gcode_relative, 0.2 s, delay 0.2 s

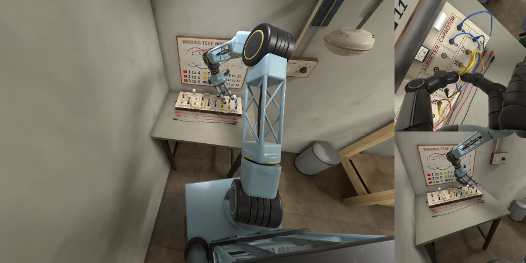R 802 -82 141, -17 -34 -93, -95 -20 25, 2, tips 0 -15 159, 30 121 160, 0 10 161, -30 121 160. Base. Camera 13 194 786, 58 -7 -81, -12 -99 0

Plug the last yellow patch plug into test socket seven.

G91 G1 X5.6 Y-1.2 Z-12.2 A0.8 B-2.8 C1.8 S0.0
